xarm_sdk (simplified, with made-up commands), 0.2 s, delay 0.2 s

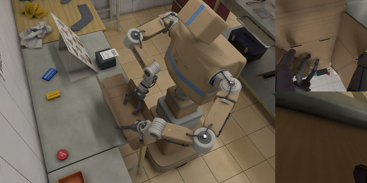R 410 -6 17, 59 14 -79, -23 97 0, 70, tips 0 -44 145, 0 43 145. L 454 120 43, 11 -62 -78, 98 -7 19, 126, tips 0 85 139, 0 -70 148. Base. Camera 728 680 1189, -28 -53 -80, -91 42 5
right.set_servo_cartesian([410.5, -6.2, 16.9, 179.9, 37.5, -166.6])
right.set_gripper_position(472)
right.move_thumb(0.0, -43.5, 145.0)
right.move_index(0.0, 43.1, 145.0)
left.set_servo_cartesian([453.6, 120.0, 42.7, 166.4, 36.7, 77.6])
left.set_gripper_position(850)
left.move_thumb(0.0, 85.1, 139.2)
left.move_index(0.0, -69.9, 147.6)
base.move(0.0, 0.0, 0.0)

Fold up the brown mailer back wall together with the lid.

right.set_servo_cartesian([409.7, -6.1, 14.3, 179.6, 36.7, -166.7])
right.set_gripper_position(458)
right.move_thumb(0.0, -39.7, 144.7)
right.move_index(0.0, 45.2, 146.3)
left.set_servo_cartesian([455.4, 118.9, 32.8, 159.2, 34.3, 73.4])
left.move_thumb(0.0, 77.4, 145.3)
left.move_index(0.0, -80.8, 143.3)
base.move(0.1, 0.0, 0.0)
